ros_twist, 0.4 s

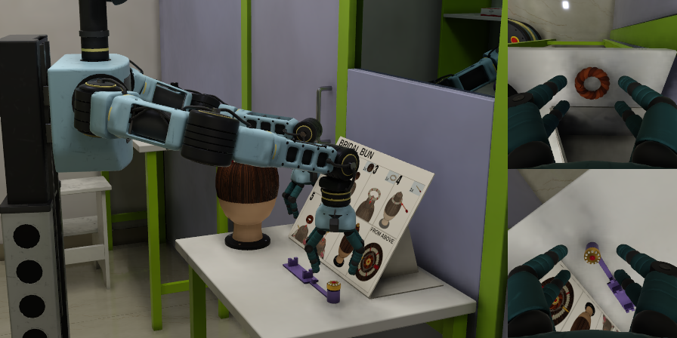R 541 -295 90, 0 0 -100, -96 27 0, 58, tips 18 -37 131, 19 37 131, -19 37 131, -19 -38 131. L 586 199 52, 0 0 -100, 97 24 0, 61, tips 18 39 131, 19 -38 131, -19 -39 131, -19 38 131. Base. Camera 178 -1694 665, 13 96 -25, 99 -14 0

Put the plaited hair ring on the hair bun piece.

right_twist: {linear: {x: 0.000, y: 0.000, z: 0.000}, angular: {x: 0.00, y: 0.00, z: 0.00}}
right_gripper: {position: 0.058}
right_thumb: {thumb_x: 0.000, thumb_y: 0.000, thumb_z: 0.000}
right_index: {index_x: 0.000, index_y: 0.000, index_z: 0.000}
right_middle: {middle_x: 0.000, middle_y: 0.000, middle_z: 0.000}
right_ring: {ring_x: 0.000, ring_y: 0.000, ring_z: 0.000}
left_twist: {linear: {x: 0.000, y: -0.003, z: -0.068}, angular: {x: 0.00, y: 0.00, z: 0.00}}
left_gripper: {position: 0.061}
left_thumb: {thumb_x: 0.000, thumb_y: 0.000, thumb_z: 0.000}
left_index: {index_x: 0.000, index_y: 0.000, index_z: 0.000}
left_middle: {middle_x: 0.000, middle_y: 0.000, middle_z: 0.000}
left_ring: {ring_x: 0.000, ring_y: 0.000, ring_z: 0.000}
cmd_vel: {linear: {x: 0.000, y: 0.000}, angular: {z: 0.000}}
